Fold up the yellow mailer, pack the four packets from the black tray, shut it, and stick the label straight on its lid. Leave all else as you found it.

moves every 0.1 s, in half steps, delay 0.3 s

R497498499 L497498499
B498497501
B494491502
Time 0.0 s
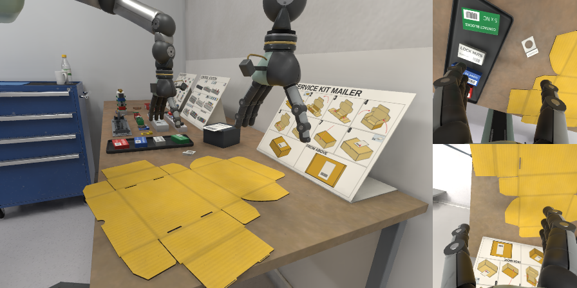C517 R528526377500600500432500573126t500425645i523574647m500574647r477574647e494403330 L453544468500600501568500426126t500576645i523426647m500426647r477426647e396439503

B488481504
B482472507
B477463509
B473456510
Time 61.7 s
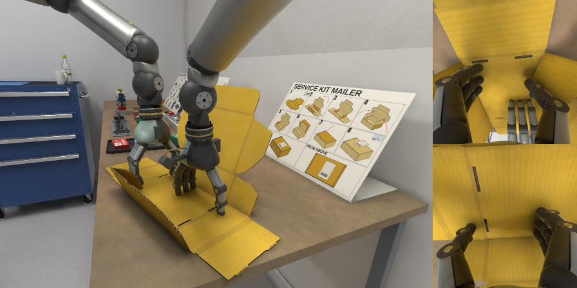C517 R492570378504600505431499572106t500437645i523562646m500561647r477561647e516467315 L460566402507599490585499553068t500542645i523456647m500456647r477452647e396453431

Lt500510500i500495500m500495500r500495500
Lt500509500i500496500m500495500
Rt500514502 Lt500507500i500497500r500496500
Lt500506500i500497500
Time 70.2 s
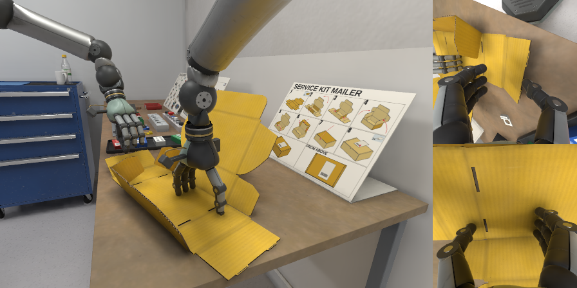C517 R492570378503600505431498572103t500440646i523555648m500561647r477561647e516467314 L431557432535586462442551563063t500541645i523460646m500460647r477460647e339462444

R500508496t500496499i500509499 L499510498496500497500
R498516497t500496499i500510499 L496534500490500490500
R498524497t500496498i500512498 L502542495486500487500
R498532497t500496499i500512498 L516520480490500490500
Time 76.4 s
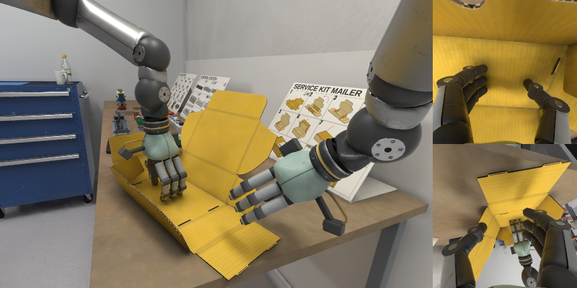C517 R521558353445570545427487433064t500458645i523540647m500540647r477540647e523461266 L466570390505600504433501574064t500543644i523462645m500461646r477460647e406463421

R455514546 L493530504t500499502i500495504
R463508528 Li500494504
R486502512 Lt500499501
Li500493503
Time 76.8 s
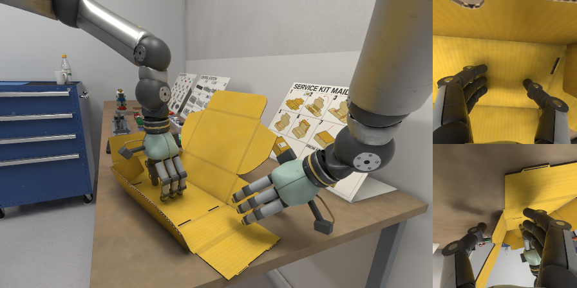C517 R520565364445571545427487433064t500458645i523540647m500540647r477540647e523467279 L466570390505600503433501574064t500542645i523462646m500460646r477460647e407463421

Lm500501500
Li500492503
hold
hold
R501502502 Li500491503
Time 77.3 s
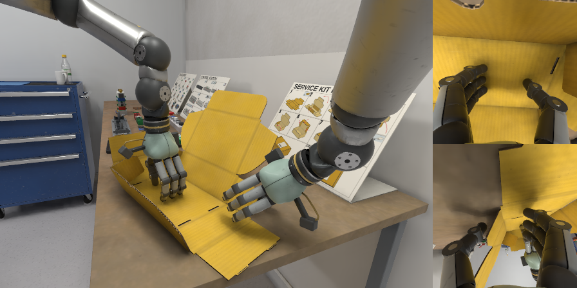C517 R517566367446571545427487433064t500458645i523540647m500540647r477540647e523468280 L466570390505600503433501574065t500542645i523461646m500459647r477460647e406463421

hold
R501500502
Li500490502
hold
R493496495 Li500489502
R472486479499500498500
R456476470495500496500 Lt500501500
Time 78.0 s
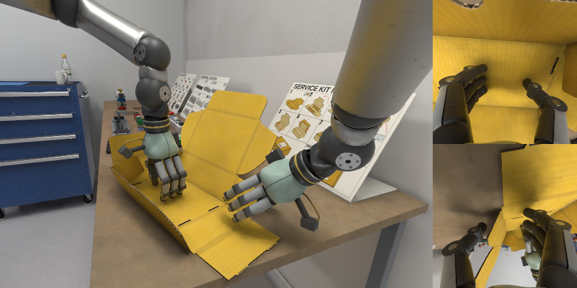C517 R517566367446571545427487433064t500458645i523540647m500540647r477540647e523468280 L466570390505600503433501574064t500542645i523461646m500459647r477460647e406463421

R446470477490498490500
R441470496486496483500 Li500489502
R434476514487496473500e505472504
R435482527488496470500 Li500488503
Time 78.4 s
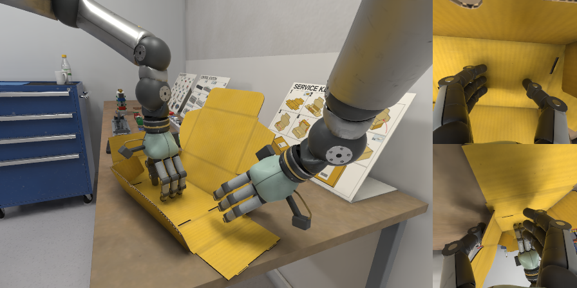C517 R511563362448573543427487433065t500457645i523540647m500540647r477540647e523466274 L466570390505600503433501574064t500541645i523461646m500459647r477460647e406463421

R444490538488498475500
R458496540488498484500
R478500526t500501499 Li500487503
R504498503501500502500 Li500487502
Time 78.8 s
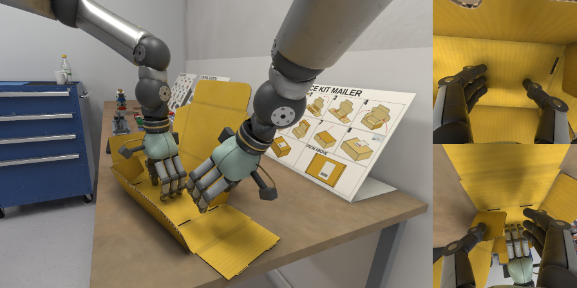C517 R498559365462586534426495433065t500457645i523540647m500540647r477540647e524461274 L466570390505600503433501574064t500541645i523461646m500460647r477460647e406463422

R538492474510500510500 Lt500502501
R555474460514500517500
R551442464510502522500t500499500
R526432465499502514500 Li500487502
